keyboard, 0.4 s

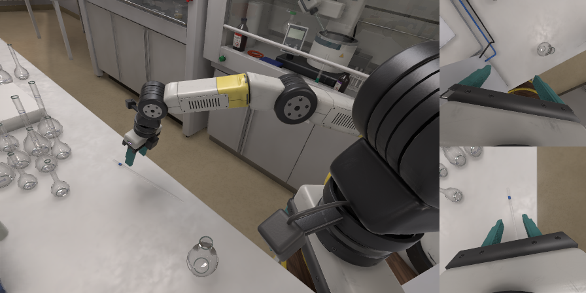R -202 555 568, -30 94 17, 47 -1 88, 50. L 139 318 111, 0 100 0, -9 0 100, 110. Camera 647, 9 64 76, 99 -14 0

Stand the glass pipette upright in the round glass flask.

R> a4 f25 s1 e2 j1
